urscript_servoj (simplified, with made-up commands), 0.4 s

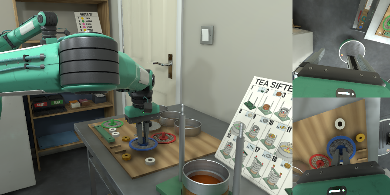R joints 106 57 -117 109 -86 74 147, 550 -317 56, 1 0 -100, -99 13 -1, 10. L joints 113 69 -83 129 115 -106 64, 390 308 274, 0 0 -100, 0 -100 0, 110. Torso joints 548. Base. Camera 164 -1005 419, 49 83 -26, 86 -51 -2
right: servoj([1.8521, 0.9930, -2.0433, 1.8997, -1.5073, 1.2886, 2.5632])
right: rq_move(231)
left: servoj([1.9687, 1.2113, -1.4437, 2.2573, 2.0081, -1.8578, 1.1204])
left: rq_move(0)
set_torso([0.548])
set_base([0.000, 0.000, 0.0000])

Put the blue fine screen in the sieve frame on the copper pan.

right: servoj([2.0183, 1.0436, -1.9947, 1.8868, -1.3821, 1.4665, 2.5125])
right: rq_move(255)
left: servoj([1.9701, 1.2100, -1.4429, 2.2564, 2.0098, -1.8591, 1.1215])
